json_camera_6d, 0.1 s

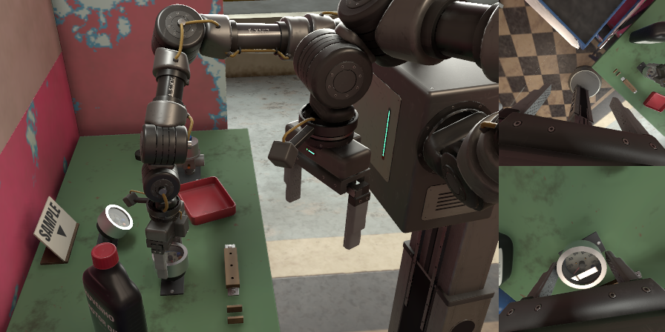R -172 201 1173, 1 84 54, 22 -52 82, 84. L 96 64 720, 1 84 54, -56 -45 70, 110. Base. Camera 862, -1 -84 -54
{"right": {"position": [-0.172, 0.201, 1.173], "rotation": [-0.975, -0.108, 0.192, 0.220, -0.524, 0.823], "gripper": 0.084}, "left": {"position": [0.096, 0.064, 0.720], "rotation": [-0.830, 0.312, -0.462, -0.557, -0.445, 0.701], "gripper": 0.110}, "base": [0.000, 0.000, 0.000]}

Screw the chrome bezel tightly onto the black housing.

{"right": {"position": [-0.172, 0.201, 1.173], "rotation": [-1.000, 0.026, -0.010, -0.023, -0.542, 0.840], "gripper": 0.072}, "left": {"position": [0.096, 0.064, 0.720], "rotation": [-0.830, 0.312, -0.462, -0.557, -0.445, 0.701], "gripper": 0.110}, "base": [0.000, 0.000, 0.000]}
